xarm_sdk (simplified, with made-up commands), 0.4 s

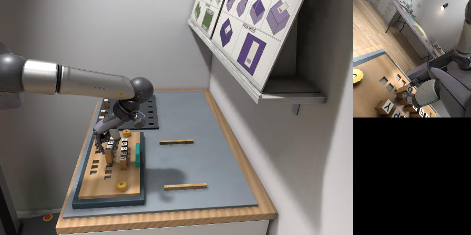R 400 -382 95, 0 0 -100, -98 18 0, 6, tips 13 26 104, 13 50 106, 6 38 52, -9 36 47. Base. Camera 389 -1061 552, 26 84 -47, 96 -28 3
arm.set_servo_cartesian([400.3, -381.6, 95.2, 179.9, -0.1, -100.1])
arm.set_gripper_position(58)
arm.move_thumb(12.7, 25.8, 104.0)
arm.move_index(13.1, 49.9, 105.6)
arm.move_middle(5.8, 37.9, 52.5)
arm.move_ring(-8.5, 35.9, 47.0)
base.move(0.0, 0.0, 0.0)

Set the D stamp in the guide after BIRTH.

arm.set_servo_cartesian([399.9, -381.5, 88.7, 180.0, -0.1, -100.2])
arm.set_gripper_position(0)
arm.move_thumb(14.4, 39.6, 99.4)
arm.move_index(15.3, 36.3, 100.5)
arm.move_middle(5.8, 37.9, 52.3)
arm.move_ring(-8.5, 36.0, 46.9)
